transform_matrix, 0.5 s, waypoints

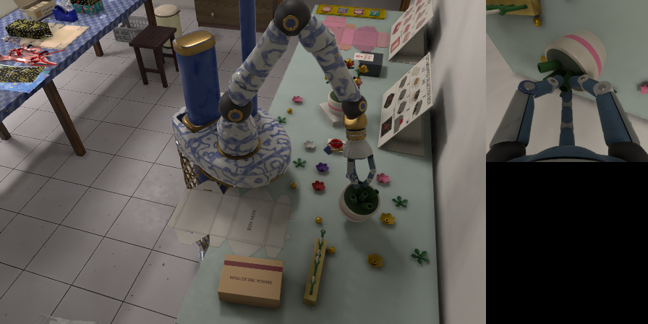R 446 199 170, 44 -19 -88, -6 97 -24, 12, tips 0 -15 147, 10 6 145, -13 7 147. Base. Camera 892 -553 1085, -59 40 -70, 60 80 -5
matrix: -0.896 -0.060 0.439 0.446 -0.160 0.968 -0.195 0.199 -0.414 -0.245 -0.877 0.170; gripper: 0.012; thumb: 0.000 -0.015 0.147; index: 0.010 0.006 0.145; middle: -0.013 0.007 0.147
base: 0.000 0.000 0.000

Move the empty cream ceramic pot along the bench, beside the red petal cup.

matrix: -0.893 -0.070 0.445 0.422 -0.172 0.966 -0.193 0.213 -0.416 -0.249 -0.874 0.139; gripper: 0.013; thumb: -0.001 0.009 0.132; index: -0.012 -0.007 0.130; middle: 0.014 -0.015 0.122
